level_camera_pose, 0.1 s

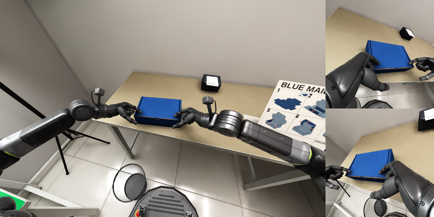R 59 421 310, -83 55 0, 15 24 96, 47, tips 16 3 126, 16 85 127, 7 45 63, -10 43 56, -22 42 51. L -131 419 333, 80 56 -21, -8 -24 -97, 49, tips 16 -3 126, 15 -88 127, 6 -45 64, -10 -42 56, -22 -41 51. Base. Head 6 41. Camera 1312, -1 74 68, 100 1 0
R515605327417555500515524596047t500500500i500500500m500500500r500500500l500500500 L467605333580556479492476403049t500500500i500500500m500500500r500500500l500500500 B500500500 E500500

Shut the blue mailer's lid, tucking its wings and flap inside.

R515606327417555499515524596047i499501500 L467605333580556479491476403051t500501500i500498499m500500501l500500501
